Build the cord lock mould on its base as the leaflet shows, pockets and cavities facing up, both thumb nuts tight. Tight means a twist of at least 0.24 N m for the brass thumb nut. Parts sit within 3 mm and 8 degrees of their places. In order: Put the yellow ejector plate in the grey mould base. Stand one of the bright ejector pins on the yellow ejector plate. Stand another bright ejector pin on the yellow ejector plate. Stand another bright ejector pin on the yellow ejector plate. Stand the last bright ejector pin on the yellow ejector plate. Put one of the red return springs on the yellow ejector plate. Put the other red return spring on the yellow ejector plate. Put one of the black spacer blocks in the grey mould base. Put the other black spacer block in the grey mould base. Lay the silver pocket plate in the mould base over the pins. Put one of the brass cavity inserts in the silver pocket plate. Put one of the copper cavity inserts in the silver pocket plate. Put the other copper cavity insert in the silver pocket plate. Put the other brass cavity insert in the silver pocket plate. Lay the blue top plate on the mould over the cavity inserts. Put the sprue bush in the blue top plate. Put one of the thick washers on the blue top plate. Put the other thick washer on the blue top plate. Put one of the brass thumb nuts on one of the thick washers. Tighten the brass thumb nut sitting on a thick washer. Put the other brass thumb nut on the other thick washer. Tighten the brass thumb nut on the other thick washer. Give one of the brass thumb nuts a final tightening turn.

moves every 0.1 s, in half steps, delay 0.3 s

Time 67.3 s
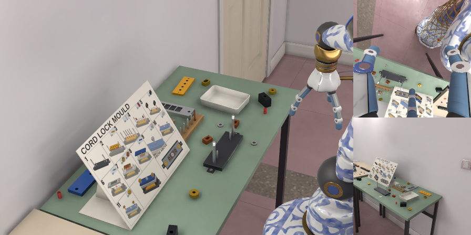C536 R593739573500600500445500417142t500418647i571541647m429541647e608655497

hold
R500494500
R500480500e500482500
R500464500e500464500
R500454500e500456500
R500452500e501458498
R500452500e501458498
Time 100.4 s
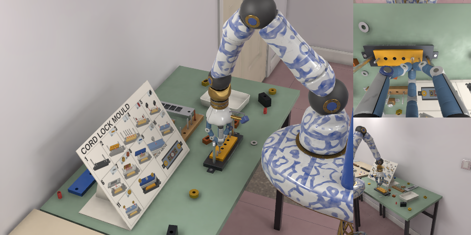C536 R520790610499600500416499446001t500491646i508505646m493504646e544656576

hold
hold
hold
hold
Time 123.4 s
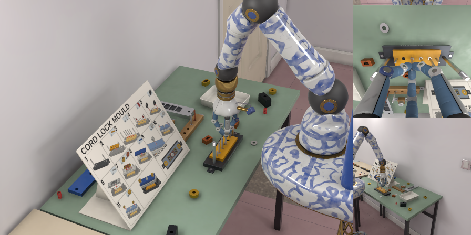C536 R527788621499600500416500446002t500491646i507503646m491504647e547655583

hold
R499500502
hold
R497502500
hold
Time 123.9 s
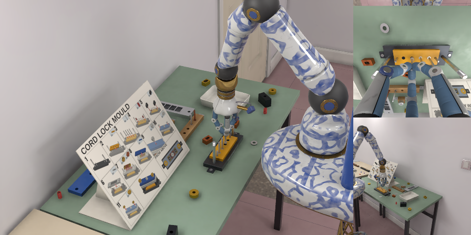C536 R527788620500600500416500446002t500491646i507504646m491504646e547655583

R500502500
R502504501
R500506500
R500506500
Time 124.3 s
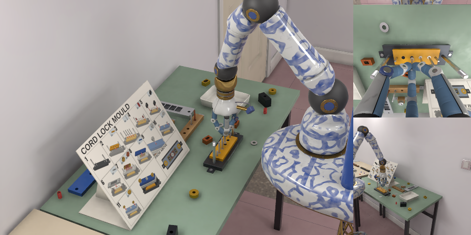C536 R526788621500600500416500446002t500491646i507504646m491504646e546655583

R500506500
R500504500
R500504500
R500504500
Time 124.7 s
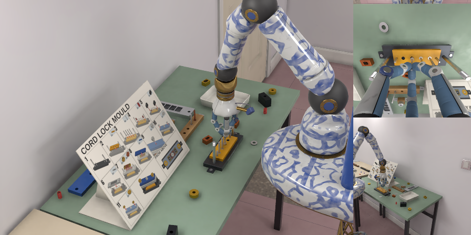C536 R526789621500600500416500446002t500491646i507504646m491504646e545656584

hold
hold
hold
Rt500503498i498499499m503498498
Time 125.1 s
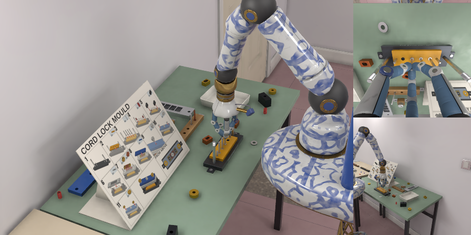C536 R526790621500600500416500446002t500491646i507504646m491504646e545657585

Rt500501500i499500500m501500500
Rt500499500i501500500m499500500
Rt500498500i501501500m499501500
Rt500497500i502501500m498501500
Rt500497500i503502500m498501500
